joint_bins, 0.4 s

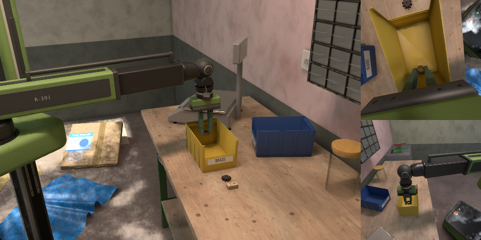R joints -61 213 0 -89 100, 408 644 848, 1 1 -100, -62 -78 -2, 22. Torso joints 604. Camera 1076 -394 1423, -56 73 -39, 80 59 -4

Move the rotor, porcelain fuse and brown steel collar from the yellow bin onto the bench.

130 127 128 128 126 3 129
